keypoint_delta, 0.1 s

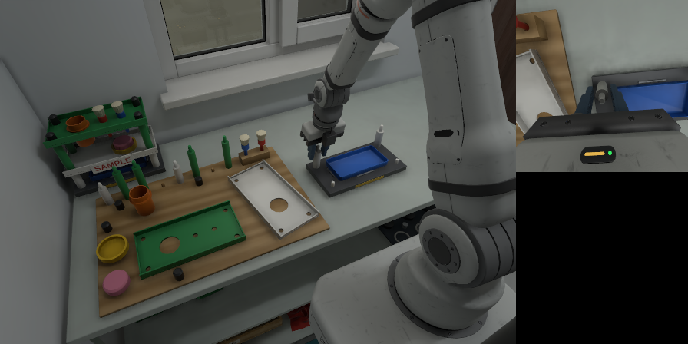R 147 603 705, -5 99 14, 93 0 37, 32. Base. Camera 674, -3 69 72, 100 5 0

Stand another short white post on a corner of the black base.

R500475500498500500498501500 B500500500
